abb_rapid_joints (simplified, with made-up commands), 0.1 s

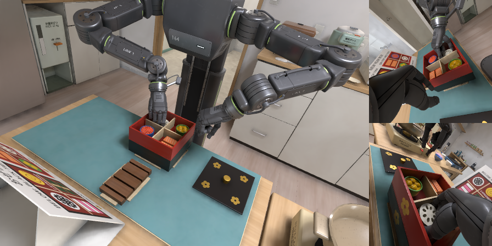R joints 72 22 -106 120 24 -63 82, 383 72 808, -1 11 -99, 81 59 6, 28, tips 12 12 104, 12 68 105, 5 37 62, -8 34 55, -18 33 50. L joints 79 77 -93 116 106 -49 -41, 428 250 886, 0 0 -100, -35 94 0, 6, tips 12 -26 105, 13 -53 105, 5 -36 63, -9 -34 55, -18 -33 50. Torso joints 682. Base. Camera 927 381 1281, -75 -31 -59, -48 86 17
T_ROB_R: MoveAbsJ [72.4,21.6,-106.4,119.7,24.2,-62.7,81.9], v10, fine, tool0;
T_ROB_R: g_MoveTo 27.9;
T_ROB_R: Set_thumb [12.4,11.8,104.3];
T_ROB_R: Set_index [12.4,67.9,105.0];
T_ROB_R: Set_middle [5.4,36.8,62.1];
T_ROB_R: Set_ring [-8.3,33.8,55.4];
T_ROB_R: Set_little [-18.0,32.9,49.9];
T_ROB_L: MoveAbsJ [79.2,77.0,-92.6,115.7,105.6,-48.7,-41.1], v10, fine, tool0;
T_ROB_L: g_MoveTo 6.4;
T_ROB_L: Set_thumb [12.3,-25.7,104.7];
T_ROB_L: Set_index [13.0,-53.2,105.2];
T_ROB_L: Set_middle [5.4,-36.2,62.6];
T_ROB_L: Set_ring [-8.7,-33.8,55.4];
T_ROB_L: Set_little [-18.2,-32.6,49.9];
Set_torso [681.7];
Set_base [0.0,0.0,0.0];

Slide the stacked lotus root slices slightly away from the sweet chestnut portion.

T_ROB_R: MoveAbsJ [72.8,21.8,-106.4,119.8,25.0,-62.2,81.3], v20, fine, tool0;
T_ROB_R: g_MoveTo 12.9;
T_ROB_R: Set_thumb [12.4,15.3,104.3];
T_ROB_R: Set_index [12.5,63.1,105.0];
T_ROB_R: Set_middle [5.4,36.8,59.6];
T_ROB_R: Set_ring [-8.3,33.8,53.4];
T_ROB_R: Set_little [-18.0,32.9,48.4];
T_ROB_L: Set_thumb [12.4,-25.0,104.7];
T_ROB_L: Set_index [12.1,-52.8,105.8];
T_ROB_L: Set_middle [5.4,-36.3,62.7];
T_ROB_L: Set_ring [-8.8,-33.7,55.3];
T_ROB_L: Set_little [-17.9,-32.6,50.0];
